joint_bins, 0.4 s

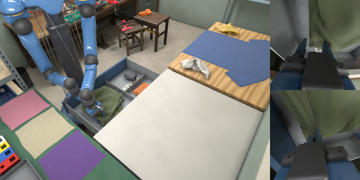R joints -19 6 107 10 -100 -88, 470 -43 62, 13 23 -97, 93 31 20, 9. L joints -26 38 58 -14 -89 -140, 643 2 69, 21 17 -96, -26 96 11, 56. Torso joints 537. Base. Camera 1362 -109 1047, -61 32 -72, 50 87 -3

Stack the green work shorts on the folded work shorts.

128 128 128 128 128 128 12 127 151 80 126 130 131 151 128 128 128 128
